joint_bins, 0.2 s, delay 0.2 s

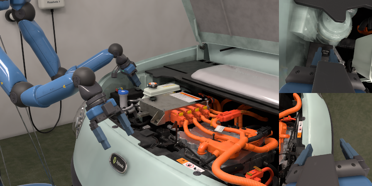R joints 21 41 74 0 -80 13, 730 -464 919, 53 -20 -82, -52 -84 -13, 94. L joints 11 19 101 -17 -93 29, 602 384 862, 37 38 -85, 71 -71 0, 27. Torso joints 589. Camera 1047 -1570 1425, -20 93 -30, 98 21 -3

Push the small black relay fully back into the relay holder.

128 128 128 128 128 128 255 123 117 130 111 156 139 0 128
